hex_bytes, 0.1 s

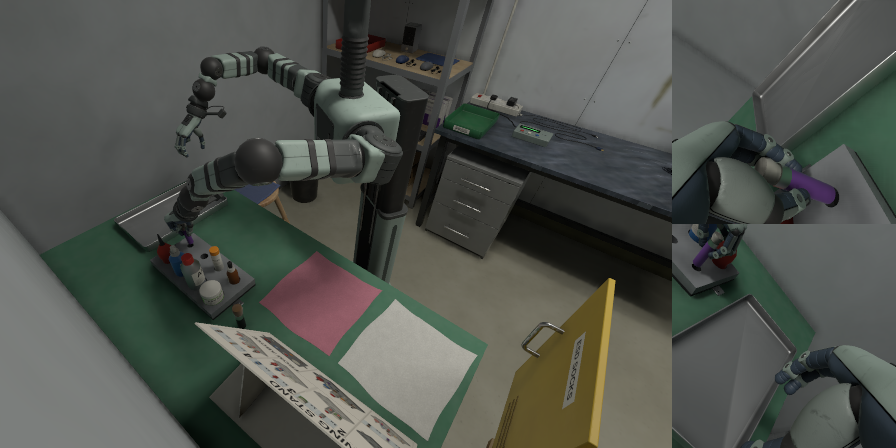R -468 613 1006, 0 100 0, -63 0 -78, 54, tips 13 6 104, 20 73 105, 6 73 105, -9 33 56. L -422 713 701, 0 100 0, 92 0 -40, 8, tips 13 -30 104, 20 -53 105, 5 -49 104, -8 -36 47. Base. Camera 801, 3 68 73, 100 -4 0

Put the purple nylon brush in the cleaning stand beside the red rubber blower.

8008008008008008005248008008008008008008008008008008008007F67FA81B800800800FFF800800800800800800800800800800800800800800800
